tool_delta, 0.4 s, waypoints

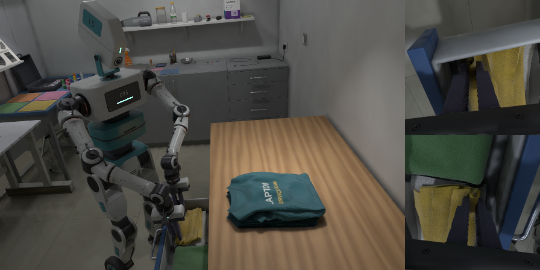R -195 972 1009, 13 98 13, -99 12 6, 11. L -187 973 1163, 11 98 -15, 99 -12 -5, 12. Base. Camera 1697, -4 44 90, 100 9 0

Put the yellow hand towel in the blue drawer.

R502498500496500501516 L502504500503502500514 B499500500
